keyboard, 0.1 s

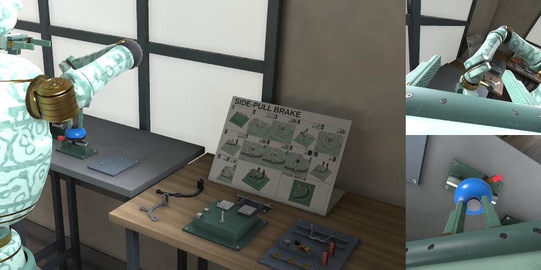R -448 698 1806, -2 100 0, -99 -2 -11, 29. L -569 423 1868, 98 7 -20, -19 -12 -97, 110. Base. Camera 1647, 1 37 93, 100 -2 0

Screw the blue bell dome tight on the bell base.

-
